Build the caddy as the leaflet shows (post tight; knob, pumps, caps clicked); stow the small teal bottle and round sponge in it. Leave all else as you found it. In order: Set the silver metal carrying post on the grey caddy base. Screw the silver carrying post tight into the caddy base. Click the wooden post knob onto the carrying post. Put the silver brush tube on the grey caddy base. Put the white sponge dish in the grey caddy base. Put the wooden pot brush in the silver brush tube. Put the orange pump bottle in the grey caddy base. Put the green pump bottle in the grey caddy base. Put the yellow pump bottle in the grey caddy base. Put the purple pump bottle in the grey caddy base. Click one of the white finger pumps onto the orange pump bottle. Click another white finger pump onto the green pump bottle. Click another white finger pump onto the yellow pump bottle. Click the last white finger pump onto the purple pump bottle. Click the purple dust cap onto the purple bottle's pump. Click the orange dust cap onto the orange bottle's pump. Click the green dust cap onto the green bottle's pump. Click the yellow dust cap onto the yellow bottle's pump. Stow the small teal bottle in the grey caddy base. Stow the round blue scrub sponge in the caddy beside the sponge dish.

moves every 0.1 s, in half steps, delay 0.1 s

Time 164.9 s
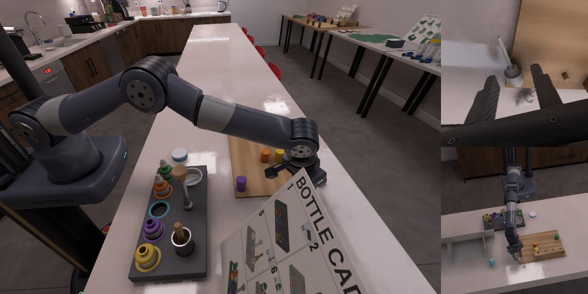C539 R556622349530594516452500588041e459540355

R500508502
hold
hold
R498498498500500500460
hold
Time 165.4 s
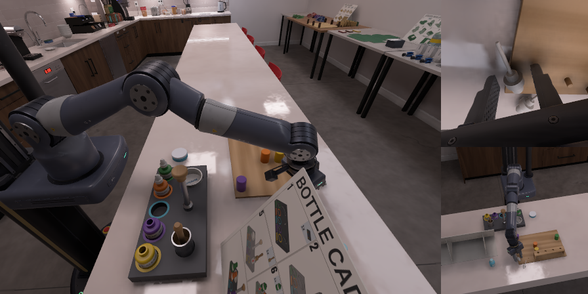C539 R556624349530594516452500588041e460542355

R498498500
hold
hold
hold
R494498501
R480494512500494500500
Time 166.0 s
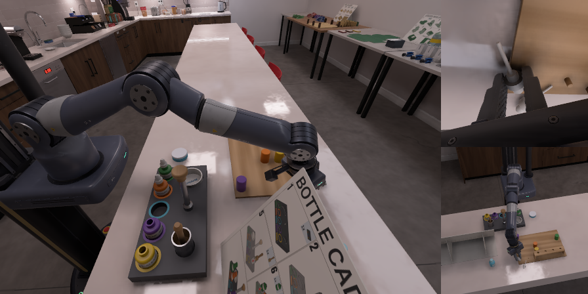C539 R556624349530594516452500588021e460542355

R463488523500488500500
R449490532500482500500
R442496537500480500500
R438498540500478502500
R438498540498478502500
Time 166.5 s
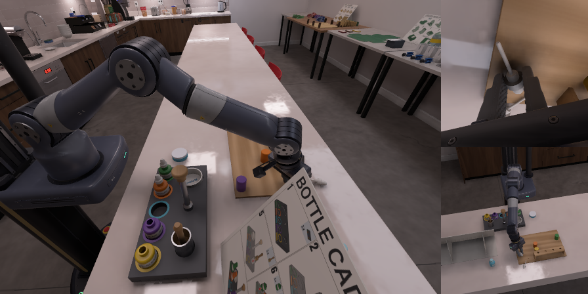C539 R546623355528594520442500582021e455530357

R436498538500478500500
R436498538500480500500
R438498540500480502500
R438498540500478502500
R438498538502478500500
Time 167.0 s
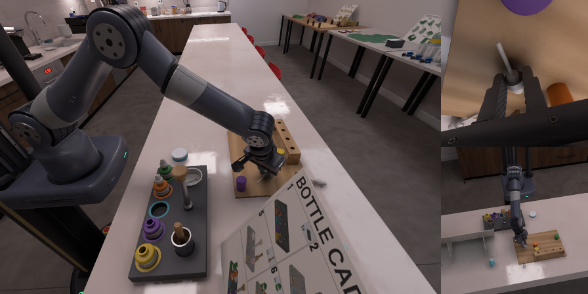C539 R529623366523594524427500569021e449517361

R438498538502478500500
R445502534502480500500
R454506529500484500500
R472504515
R491502506500498500520
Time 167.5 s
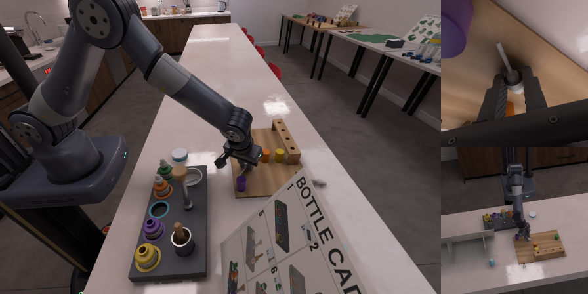C539 R515624376519594529416500554021e443510365

R498500500
hold
hold
hold
hold
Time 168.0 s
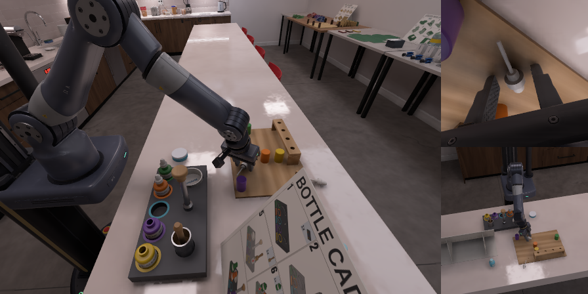C539 R514624377519594529415500553041e443510365

R495472497
R495448493498500502500
R495450497487500508500
R498468502474500515500
R503482504466502516500
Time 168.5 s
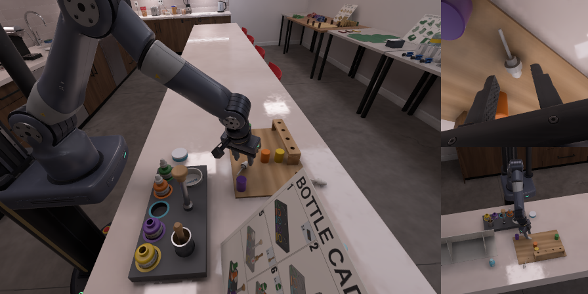C539 R513616376514596523415500553041e440506366

R502492502464502517500
R501496504467502518500
R501496504467502518500
R498496502466502516500
R499494504464500517500
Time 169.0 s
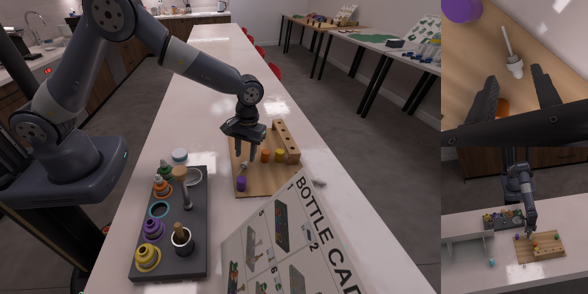C539 R514614377498600491416503554041e443510376

R501494504466500516500
R501494504467502518500
R498494502465502519500
R498498502466502516500
R498512498470502514500
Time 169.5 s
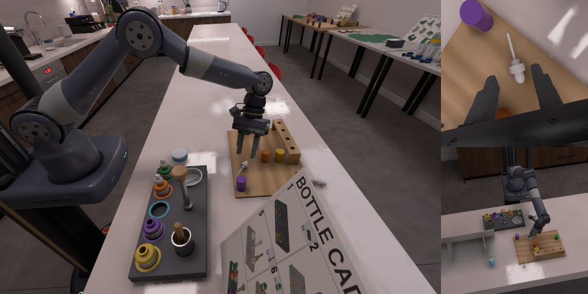C539 R514613378482590460416507554041e450521386

R495522495478500512500
R495518493487500506500
hold
hold
hold
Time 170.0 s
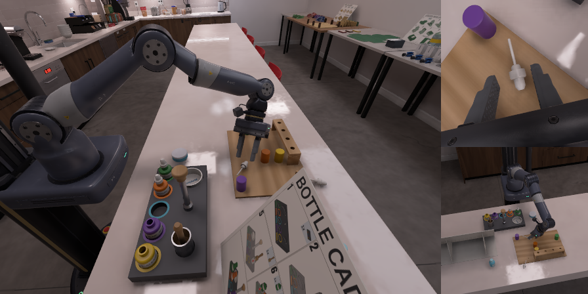C539 R513616377476582448416509553041e454530391

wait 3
R500498498
hold
hold
R498500498
hold
R495506495
R492516491498500502500
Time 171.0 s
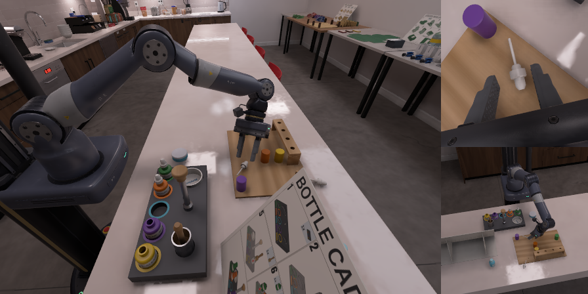C539 R514616377476582448416509553041e454530391

R492524489
R494528489
R494524491
R495514495
hold
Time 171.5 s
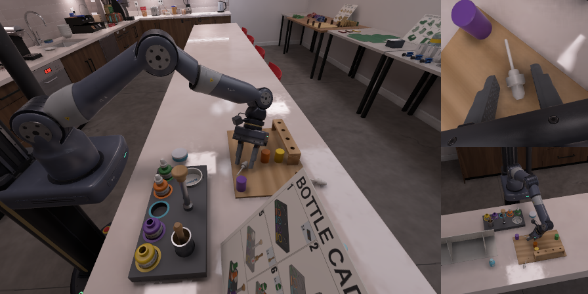C539 R512623375475581448416508553041e455533390

R498500498
R498498498500502500460
hold
hold
hold
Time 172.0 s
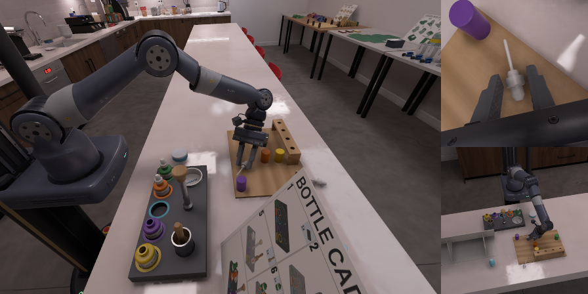C539 R512623375474581448416508554027e456533390

hold
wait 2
R498496498
R498490498
R500468498
R500444498
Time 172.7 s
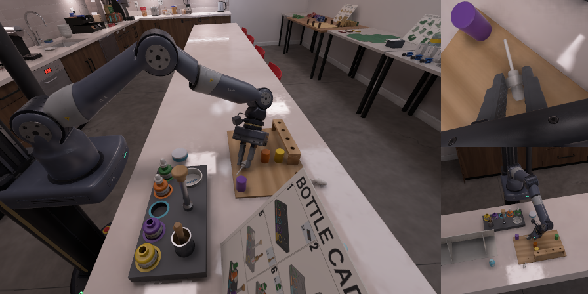C539 R512621375475581448416508554021e455533390

R498418498
R498398500
R500388500
R500390498500500500500
R500388498
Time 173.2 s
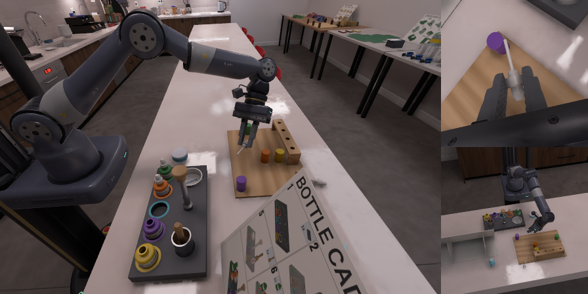C539 R512597375475582448416509554021e450522389

R497388494500500500500
R489392486505500495500
R479402473510500490500
R462426456517500483500
R451456442524502477500
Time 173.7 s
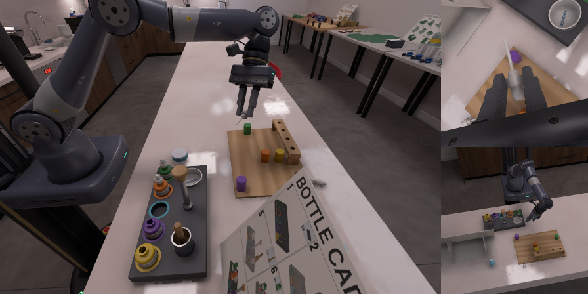C539 R509569371480586453417510554021e441508385

R446478437528502475500
R448492436530502474500
R448498438528502475500
R446500439528502475500
R446500439530502474500
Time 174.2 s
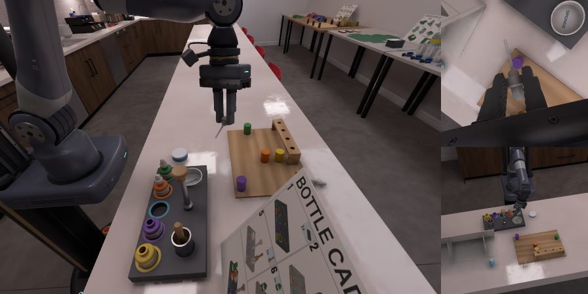C539 R495565354501597477420515559021e416488371

R446498437530502476500
R446496437530502476500
R448498438528502477500
R448498436531502478500
R448496438531502478500
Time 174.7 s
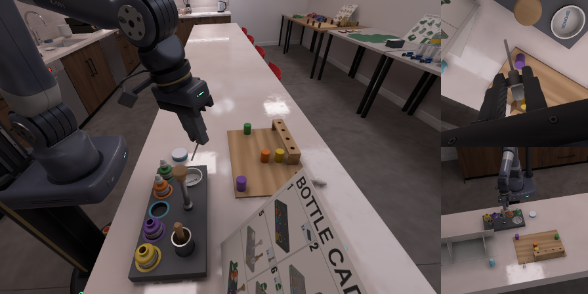C539 R481565338524597504425515564021e395480364

R446496439531502478500
R444496437531502480500
R446496439531502480500
R446496439531500480500
R448496438531500480500
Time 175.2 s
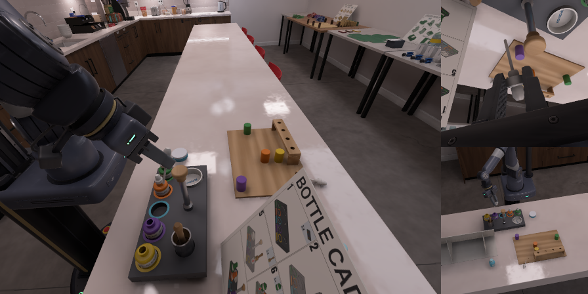C539 R467564321543585531429510569021e388479358

R448498438533500480500
R446510438533500482500
R449524440531500482500
R457552451526500485500
R470574467519498491500
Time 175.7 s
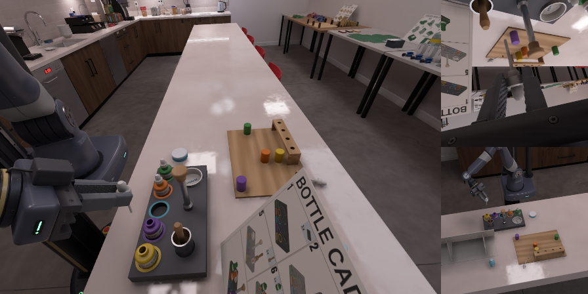C539 R453567304556563553430503571021e390484339

R483592483511498496500
R493596495
R498586502
R498568502
R498538502
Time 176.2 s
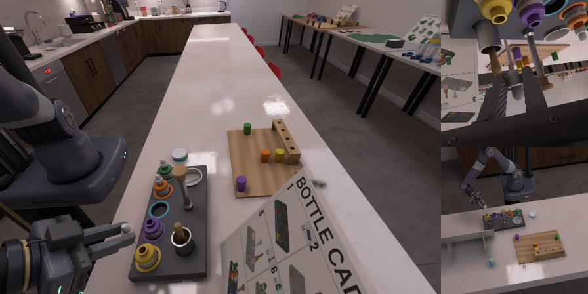C539 R450591300558557558429500571021e394495321

R498512502
hold
hold
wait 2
R500500502500500498500
hold
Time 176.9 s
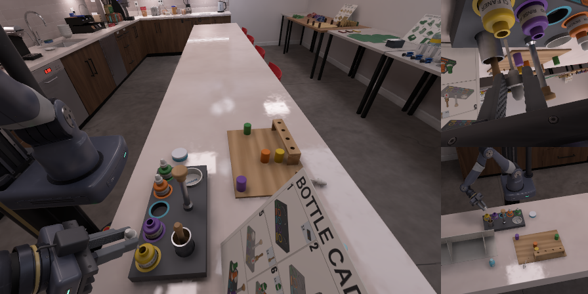C539 R450594301558558558429500571021e395497318

hold
hold
R504502501
R507508503
R505522503
R500536502
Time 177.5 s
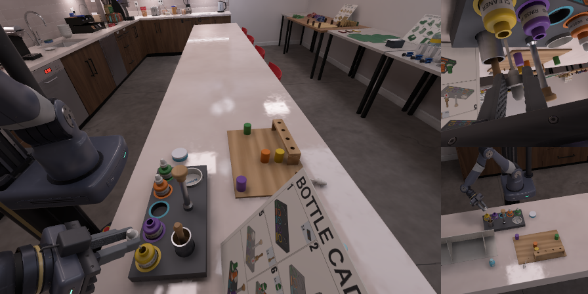C539 R451595301558557558429500571021e396498318

R498542500
R498544500
R500534502
R500524502
R500514502
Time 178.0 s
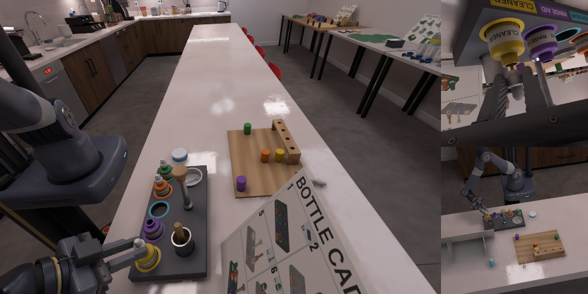C539 R451605301558557558429500571021e399503312

R498512502
R498512502
R500512500
R500512500
R500516500
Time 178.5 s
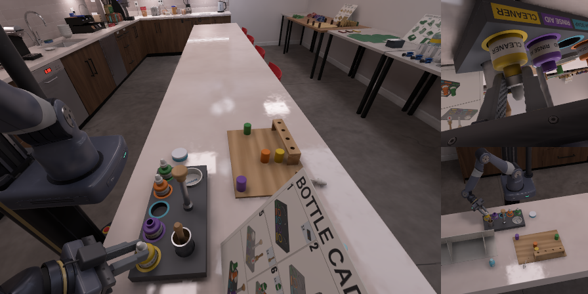C539 R451608301559557558429501571021e399505310

hold
hold
R500508502
R500502502
R500496502
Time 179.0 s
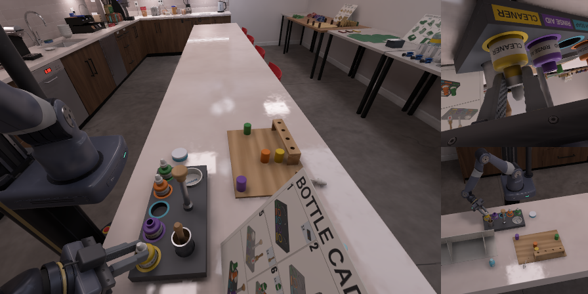C539 R451609301559556558429501571021e399506309

R500490502
R500488502
hold
R498498500
hold
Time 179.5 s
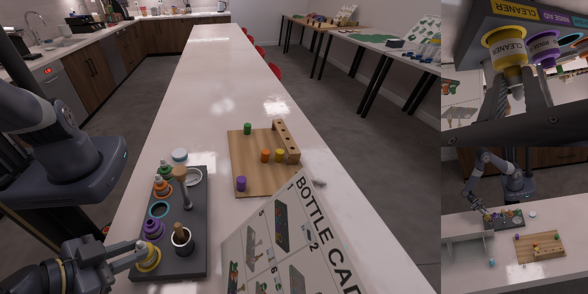C539 R451607301558557558429500571021e399504311

hold
hold
R500504502
R500508502
R500506502
R500502500500500500511
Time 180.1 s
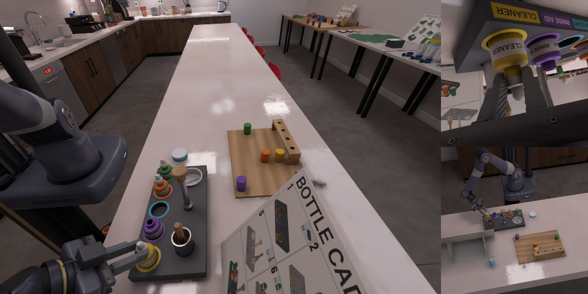C539 R451608301558557558429500571021e399505310

hold
hold
hold
R498496500
R491476494
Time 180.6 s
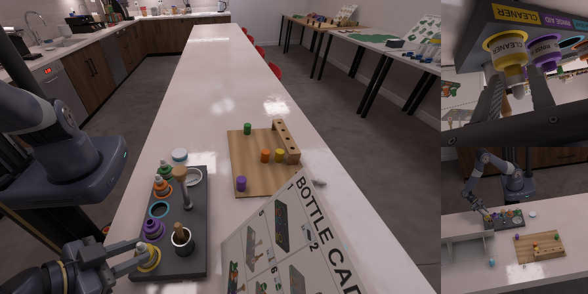C539 R451608301558557558429500571032e399505310

R485450486
R490426488498500498500
R504412497495498497500
R529418515484492493500
R552430527476488488500
